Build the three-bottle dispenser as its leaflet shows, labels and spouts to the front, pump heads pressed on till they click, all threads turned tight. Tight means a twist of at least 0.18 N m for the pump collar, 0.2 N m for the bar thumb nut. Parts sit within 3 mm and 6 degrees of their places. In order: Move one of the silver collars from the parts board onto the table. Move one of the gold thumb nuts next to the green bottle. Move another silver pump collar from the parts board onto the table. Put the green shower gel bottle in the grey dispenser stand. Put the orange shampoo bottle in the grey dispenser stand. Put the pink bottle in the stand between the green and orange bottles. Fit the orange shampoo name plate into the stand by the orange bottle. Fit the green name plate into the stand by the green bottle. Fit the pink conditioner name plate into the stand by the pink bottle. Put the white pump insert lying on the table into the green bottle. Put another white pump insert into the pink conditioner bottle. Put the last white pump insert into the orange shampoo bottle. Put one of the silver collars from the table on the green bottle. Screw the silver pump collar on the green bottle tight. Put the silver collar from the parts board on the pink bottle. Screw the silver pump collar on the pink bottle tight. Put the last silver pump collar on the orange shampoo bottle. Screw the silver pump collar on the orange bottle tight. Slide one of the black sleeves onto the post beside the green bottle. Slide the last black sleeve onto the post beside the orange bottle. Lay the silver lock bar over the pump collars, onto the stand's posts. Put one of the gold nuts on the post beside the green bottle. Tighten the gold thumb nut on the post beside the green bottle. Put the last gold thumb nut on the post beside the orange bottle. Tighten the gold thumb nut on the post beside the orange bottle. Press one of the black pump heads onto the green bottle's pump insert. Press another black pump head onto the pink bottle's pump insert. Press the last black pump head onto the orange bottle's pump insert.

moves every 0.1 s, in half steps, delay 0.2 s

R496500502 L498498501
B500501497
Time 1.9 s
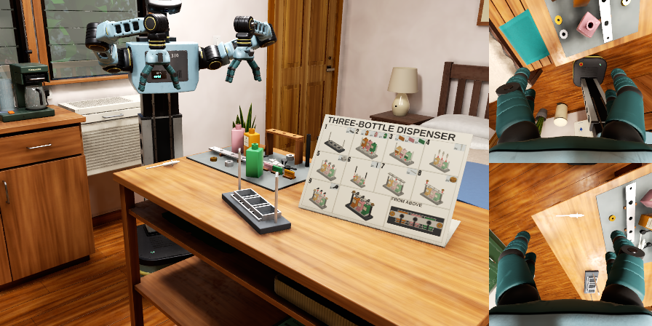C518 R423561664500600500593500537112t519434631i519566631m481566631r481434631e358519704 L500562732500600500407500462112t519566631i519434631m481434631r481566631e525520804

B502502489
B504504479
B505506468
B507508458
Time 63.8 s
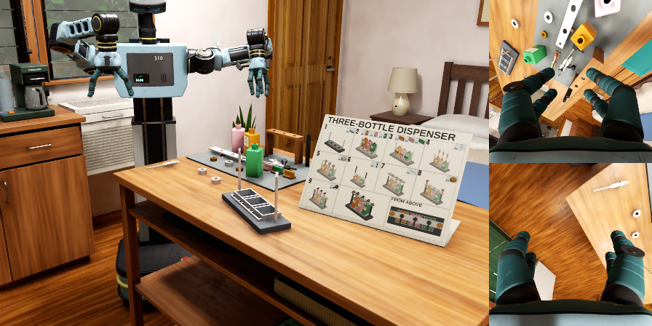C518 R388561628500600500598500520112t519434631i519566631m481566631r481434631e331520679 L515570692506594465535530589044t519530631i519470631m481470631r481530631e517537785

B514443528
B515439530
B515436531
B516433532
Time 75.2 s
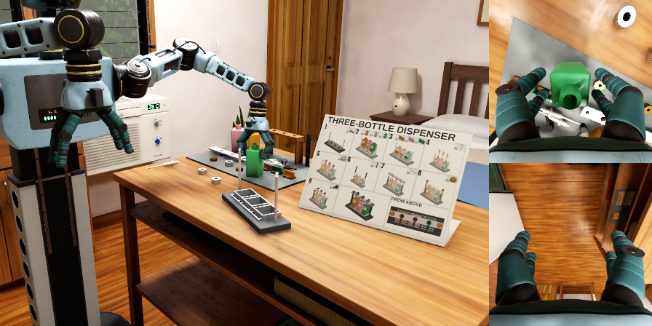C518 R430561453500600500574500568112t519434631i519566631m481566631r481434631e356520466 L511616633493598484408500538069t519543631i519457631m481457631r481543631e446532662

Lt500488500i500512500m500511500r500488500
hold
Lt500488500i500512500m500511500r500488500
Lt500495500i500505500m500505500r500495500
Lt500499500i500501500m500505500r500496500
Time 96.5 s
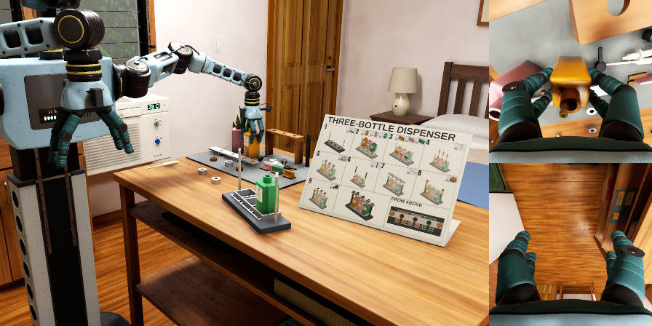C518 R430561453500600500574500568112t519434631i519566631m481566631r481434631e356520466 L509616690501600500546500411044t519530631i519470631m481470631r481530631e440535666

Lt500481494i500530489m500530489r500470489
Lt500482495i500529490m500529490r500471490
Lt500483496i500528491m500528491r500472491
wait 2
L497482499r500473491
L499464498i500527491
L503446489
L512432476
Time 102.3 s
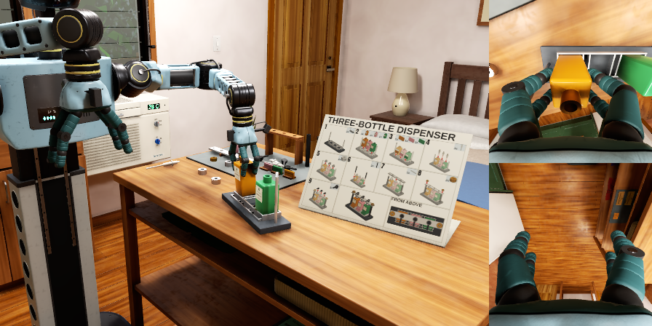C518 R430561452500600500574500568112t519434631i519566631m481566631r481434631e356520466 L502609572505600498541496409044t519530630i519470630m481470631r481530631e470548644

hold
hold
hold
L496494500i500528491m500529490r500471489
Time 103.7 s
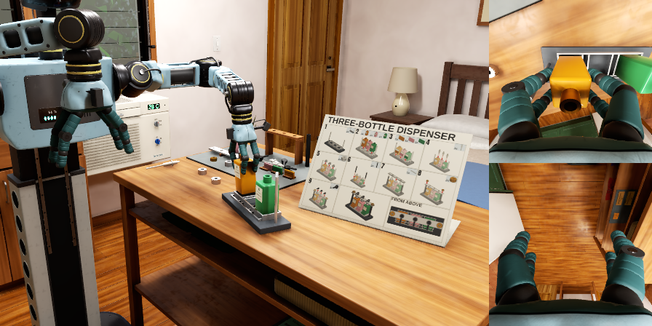C518 R430561453500600500574500568112t519434631i519566631m481566631r481434631e356520466 L502607572507600497541494409044t519530630i519470630m481470631r481530631e469546645

L509492495506498515500
hold
hold
hold
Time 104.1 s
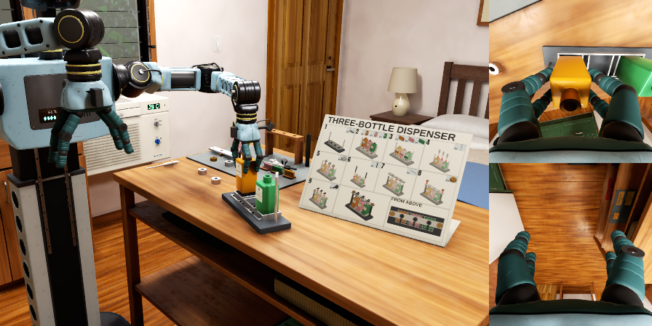C518 R430561453500600500574500568112t519434631i519566631m481566631r481434631e356520466 L503607572500600499542499409044t519530630i519470630m481470631r481530631e471551642

L496498500500500500500
hold
hold
L493500504496500493500
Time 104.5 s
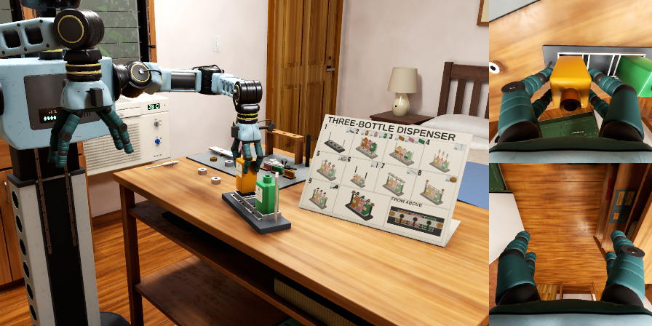C518 R430561453500600500574500568112t519434631i519566631m481566631r481434631e356520466 L503606572499600500542500409044t519530630i519470630m481470631r481530631e471553641

L487500505493500486500
L482502505491502482500
L484504504493502486500
L490508503
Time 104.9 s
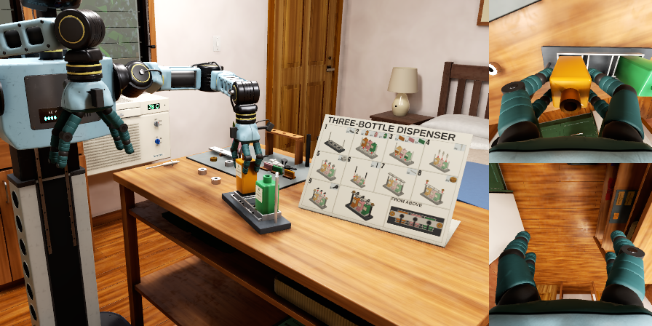C518 R430561453500600500574500568112t519434631i519566631m481566631r481434631e356520466 L503607572503600498542497409044t519530630i519470630m481470631r481530631e470550643

L492508502498500496500
L490506503
L491506500501500502500
L496506500503500505500
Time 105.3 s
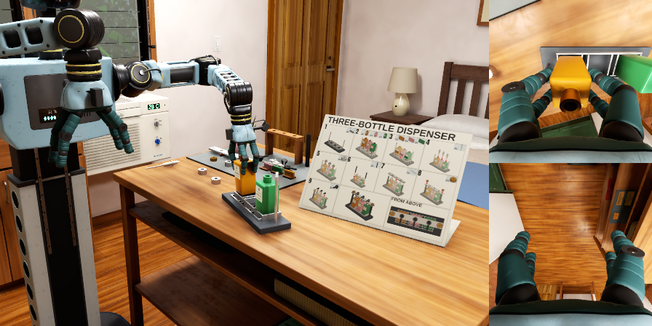C518 R430561453500600500574500568112t519434631i519566631m481566631r481434631e356520466 L502608572508600495541492409044t519530630i519470630m481470631r481530631e469544645

L499510498504498507500
L501512497503498510500
L503514496503498510500
L504512495503500510500
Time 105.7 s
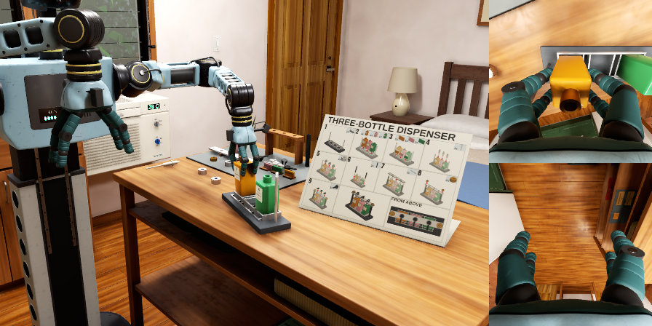C518 R430561453500600500574500568112t519434631i519566631m481566631r481434631e356520466 L502609572505600496541494409044t519530630i519470630m481470631r481530631e469546645

L503512496505500509500
L503512496504500507500
L501512497503500505500
L499510498
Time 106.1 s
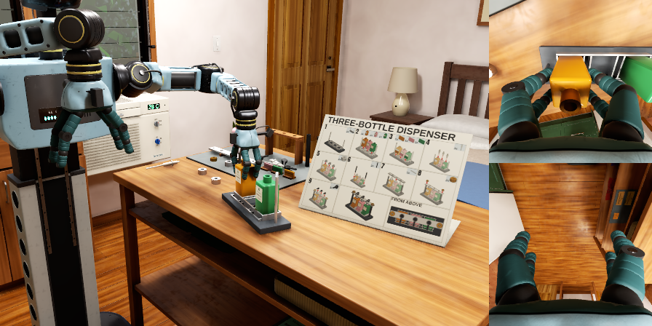C518 R430561453500600500574500568112t519434631i519566631m481566631r481434631e356520466 L503612572500600498541498409044t519530630i519470630m481470631r481530631e470551643

hold
hold
hold
hold
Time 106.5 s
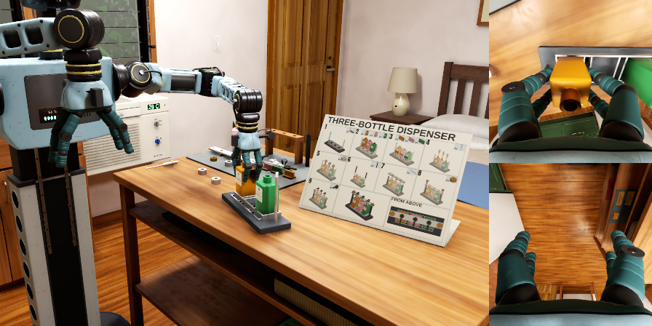C518 R430561453500600500574500568112t519434631i519566631m481566631r481434631e356520466 L503613571498600499541500409044t519530630i519470630m481470631r481530631e471554641

L497498499
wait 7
Lt500484497i500526493m500527491r500473491
Lt500493499i500512498m500513497r500487497
Lt500501500i500499500m500499500r500501500
Lt500503500i500498500m500498500r500503500
Lt500504500i500496500m500496500r500504500
Lt500507500i500494500m500494500r500507500
Li500494500m500494500
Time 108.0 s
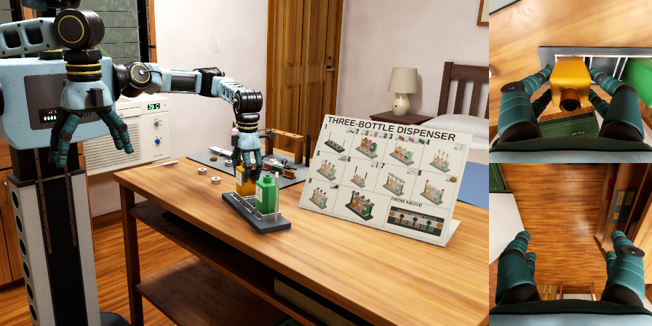C518 R430561453500600500574500568112t519434631i519566631m481566631r481434631e356520466 L503613571498600499541500409048t519532631i519468631m481468631r481532631e471554641

Li500496500m500496500r500504500
Lt500501500
L496486502
L496470502
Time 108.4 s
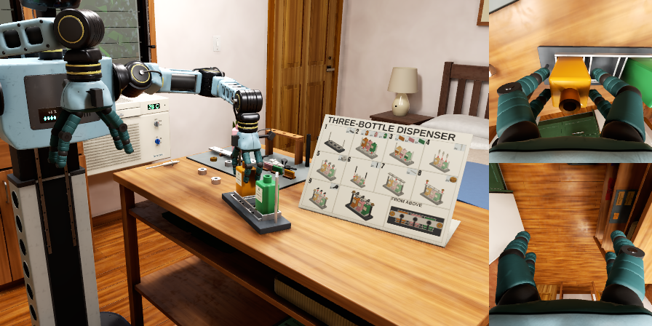C518 R430561453500600500574500568112t519434631i519566631m481566631r481434631e356520466 L503613571498600499541500409060t519538631i519462631m481462631r481538631e471554641

L498448501
L498428501
L497418504
L498416505
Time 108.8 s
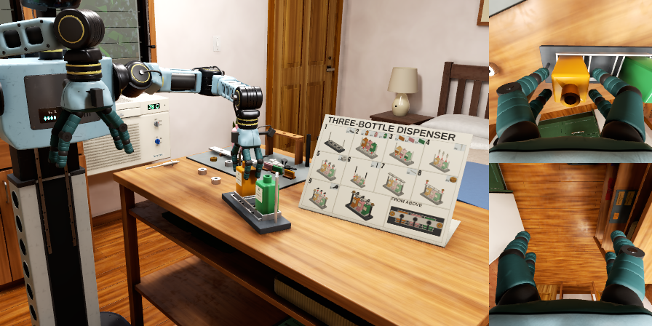C518 R430561453500600500574500568112t519434631i519566631m481566631r481434631e356520466 L503609571498600499541500409060t519538631i519462631m481462631r481538631e471553641

L497422511501498502500
L497428520501494502500
L493430544503486501500
L493426573504476500500
